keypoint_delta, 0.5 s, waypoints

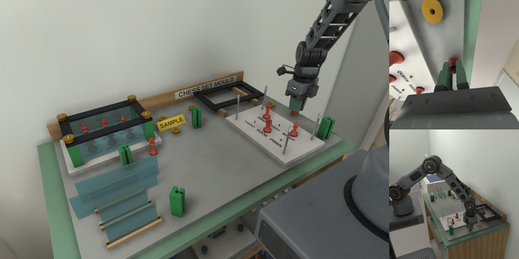R 348 444 746, 0 100 1, 79 0 61, 12. Base. Camera 495, -1 58 81, 100 1 0

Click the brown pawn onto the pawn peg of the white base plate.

R470430450509500507491500493 B500500500
